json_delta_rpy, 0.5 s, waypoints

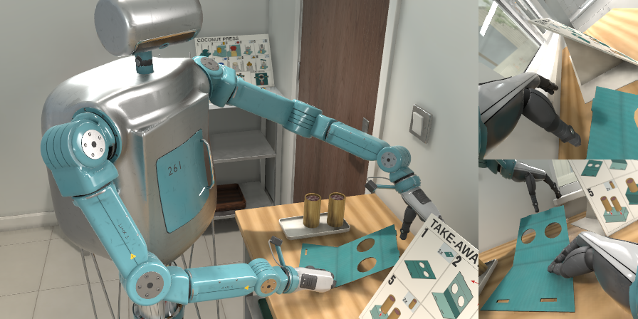R 440 143 12, 0 85 -52, 100 0 1, 0, tips 19 41 125, 18 51 126, 6 43 70. L 657 225 123, 14 -10 -98, -84 52 -17, 96, tips 15 13 123, 21 -106 124, 4 -106 125. Base. Camera 670 -838 843, -39 80 -45, 90 43 -1

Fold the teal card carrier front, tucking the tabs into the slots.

{"right": {"position": {"x": -1.5, "y": -0.7, "z": -6.9}, "rotation": {"roll": -0.8, "pitch": 0.5, "yaw": 0.0}, "thumb": {"thumb_x": -3.0, "thumb_y": 12.6, "thumb_z": -4.7}, "index": {"index_x": 1.2, "index_y": -10.8, "index_z": -4.1}, "middle": {"middle_x": 0.0, "middle_y": 0.1, "middle_z": -5.6}}, "left": {"position": {"x": -38.6, "y": -6.8, "z": 5.4}, "rotation": {"roll": 0.4, "pitch": -0.8, "yaw": 6.2}, "thumb": {"thumb_x": 0.2, "thumb_y": -0.7, "thumb_z": -0.3}, "index": {"index_x": 0.1, "index_y": -0.1, "index_z": -0.3}, "middle": {"middle_x": 0.0, "middle_y": -0.2, "middle_z": 0.0}}, "base": {"forward": 0.1, "left": 0.1, "turn_left": 0.0}}
